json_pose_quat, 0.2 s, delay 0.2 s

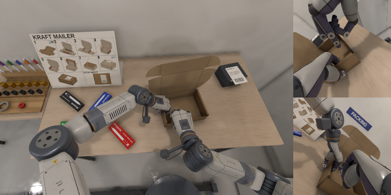R 472 47 113, 49 7 -87, 86 12 50, 0, tips 21 44 81, 17 48 125, 6 44 74, -10 40 67, -23 39 60. L 524 87 32, -1 0 -100, -7 100 0, 3, tips 15 -44 124, 21 -63 125, 4 -62 124, -13 -61 122, -27 -62 109. Base. Camera 252 166 728, 47 -1 -88, -5 -100 -2
{"right": {"position": [0.472, 0.047, 0.113], "rotation": [0.169, 0.636, 0.728, 0.193], "gripper": 0.000, "thumb": [0.021, 0.044, 0.081], "index": [0.017, 0.048, 0.125], "middle": [0.006, 0.044, 0.074], "ring": [-0.010, 0.040, 0.067], "little": [-0.023, 0.039, 0.060]}, "left": {"position": [0.524, 0.087, 0.032], "rotation": [0.003, 0.037, -0.999, 0.000], "gripper": 0.003, "thumb": [0.015, -0.044, 0.124], "index": [0.021, -0.063, 0.125], "middle": [0.004, -0.062, 0.124], "ring": [-0.013, -0.061, 0.122], "little": [-0.027, -0.062, 0.109]}, "base": [0.000, 0.000, 0.000]}

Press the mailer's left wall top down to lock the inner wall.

{"right": {"position": [0.470, 0.066, 0.085], "rotation": [0.168, 0.632, 0.731, 0.195], "middle": [0.006, 0.043, 0.075]}, "left": {"gripper": 0.000, "thumb": [0.015, -0.053, 0.121], "index": [0.021, -0.058, 0.123], "middle": [0.004, -0.060, 0.123], "ring": [-0.013, -0.060, 0.121], "little": [-0.027, -0.061, 0.108]}}
